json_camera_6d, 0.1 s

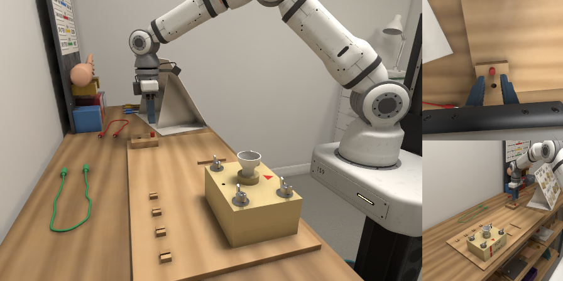R -187 -70 849, 1 94 35, 29 33 -90, 26. Camera 328, 0 -94 -35
{"arm": {"position": [-0.187, -0.070, 0.849], "rotation": [0.957, -0.107, 0.270, 0.291, 0.328, -0.899], "gripper": 0.026}}

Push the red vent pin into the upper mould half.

{"arm": {"position": [-0.188, -0.061, 0.852], "rotation": [0.957, -0.106, 0.270, 0.291, 0.330, -0.898], "gripper": 0.026}}
